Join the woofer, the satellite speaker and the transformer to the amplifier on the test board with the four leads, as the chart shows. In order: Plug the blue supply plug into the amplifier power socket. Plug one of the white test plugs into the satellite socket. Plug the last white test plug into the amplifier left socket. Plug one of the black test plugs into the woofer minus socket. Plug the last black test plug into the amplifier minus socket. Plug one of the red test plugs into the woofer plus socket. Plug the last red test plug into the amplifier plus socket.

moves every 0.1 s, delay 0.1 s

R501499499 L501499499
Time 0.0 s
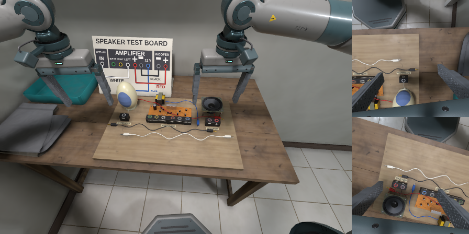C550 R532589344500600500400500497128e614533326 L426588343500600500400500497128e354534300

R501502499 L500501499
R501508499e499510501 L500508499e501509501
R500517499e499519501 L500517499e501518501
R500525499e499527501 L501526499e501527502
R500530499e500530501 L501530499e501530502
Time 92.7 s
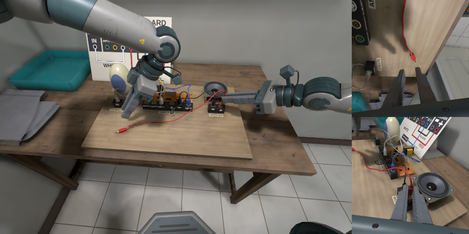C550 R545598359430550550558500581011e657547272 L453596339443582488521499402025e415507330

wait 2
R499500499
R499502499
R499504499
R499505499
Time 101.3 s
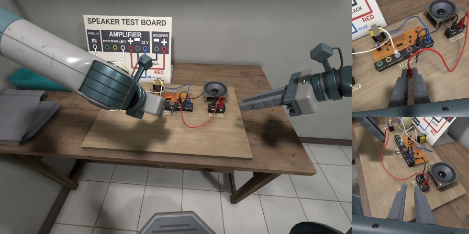C550 R552584336442570541558500581019e661543260 L485596343525580555591500458011e391511323

hold
hold
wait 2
L502499504503499499500
L505500511505499498500
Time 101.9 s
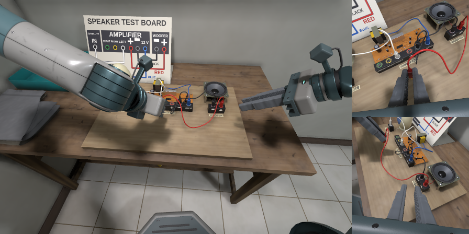C550 R552584336442570541558500581019e661543260 L485596343525579556591500459011e391512324

L510501523510497496500
L515502533514497494500e514523515
L518502539516496493500
L519501539517496493500
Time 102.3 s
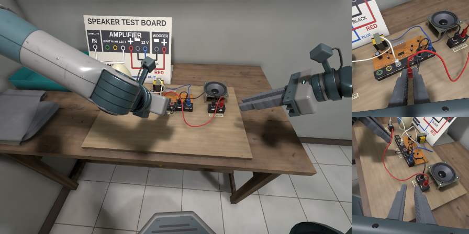C550 R552584336442570541558500581019e661543260 L490596354527569567592500462011e395518328

L516500533514497494500
L511500523511497496500
L506500513
hold
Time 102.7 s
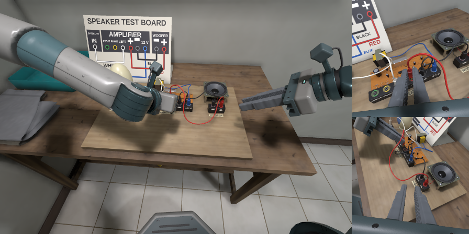C550 R552584336442570541558500581019e661543260 L495597363528558576594500465011e400527332

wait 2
L499499499
hold
L499501499
L499504499e501502501
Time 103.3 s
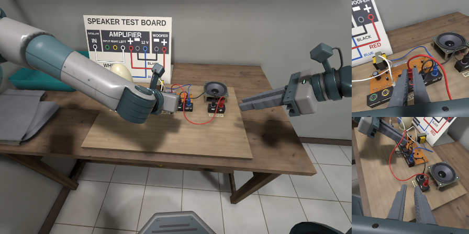C550 R552584336442570541558500581019e661543260 L495597363528557577594500466011e400527333

L498506499e500504501
L499507499e499505502
L499507499e499507502
L499507500e500507502
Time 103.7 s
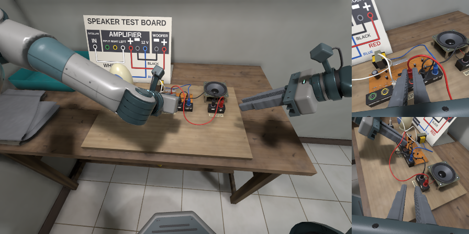C550 R552584336442570541558500581019e661543260 L495599363528557577594500465011e400529333

L499509500e501508502
L499512500499500500500e501509502
L500514500e500510503
L500515500
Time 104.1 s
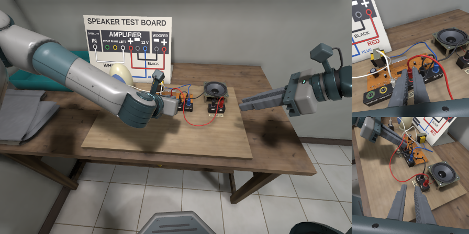C550 R552584336442570541558500581019e661543261 L495603364528558577594500465011e400532334

L500513501498500501500
L500512501
L500510501
hold
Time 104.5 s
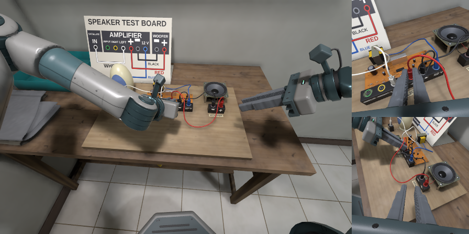C550 R552585336442570541558500581019e661543261 L495605364528558577594500466011e401534335

L499506500
L499503500499500500500
L499500499500500500500
L499498498501500499500
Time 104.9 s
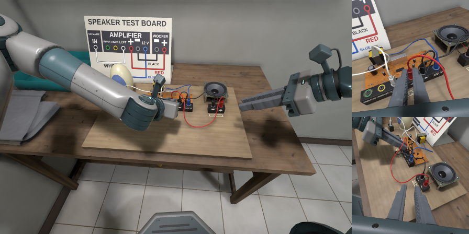C550 R552585336442570541558500581019e661543261 L495605364528558577594500466011e401534335

L499497498
L499496498
hold
hold
